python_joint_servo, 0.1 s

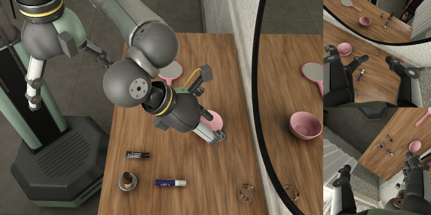R joints 129 -2 -121 77 -68 45 77, 560 24 1252, 0 0 -100, 0 100 0, 126, tips 0 -75 145, 23 74 147, 0 74 147, -23 74 147. L joints 66 3 -32 49 -70 -103 -116, 770 209 1139, 41 59 -70, 90 -40 18, 40, tips 0 30 145, 23 -95 135, 0 -28 146, -23 -102 129. Torso joints 870. Camera 925 -91 1639, -43 41 -81, 69 73 0
right.servo_j([2.259, -0.040, -2.104, 1.342, -1.194, 0.790, 1.344])
right.gripper.move(0.126)
right.move_thumb(0.000, -0.075, 0.145)
right.move_index(0.023, 0.074, 0.147)
right.move_middle(0.000, 0.074, 0.147)
right.move_ring(-0.023, 0.074, 0.147)
left.servo_j([1.156, 0.050, -0.565, 0.859, -1.214, -1.804, -2.028])
left.gripper.move(0.040)
left.move_thumb(0.000, 0.030, 0.145)
left.move_index(0.023, -0.095, 0.135)
left.move_middle(0.000, -0.028, 0.146)
left.move_ring(-0.023, -0.102, 0.129)
torso.move(0.870)

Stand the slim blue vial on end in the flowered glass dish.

right.servo_j([2.256, -0.041, -2.104, 1.341, -1.193, 0.787, 1.346])
left.servo_j([1.239, 0.011, -0.386, 0.667, -1.284, -1.876, -2.129])
left.gripper.move(0.041)
left.move_thumb(0.000, 0.030, 0.144)
left.move_index(0.023, -0.099, 0.132)
left.move_ring(-0.023, -0.102, 0.130)
torso.move(0.871)
